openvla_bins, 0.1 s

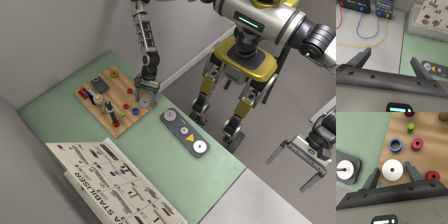R -111 -51 1158, -18 85 49, -94 -29 16, 70. L 371 194 762, -49 78 39, -70 -62 36, 110. Base. Camera 1004, 1 -49 -87

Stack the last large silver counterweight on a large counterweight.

128 128 128 128 128 128 107 128 128 128 128 128 128 255 128 128 128
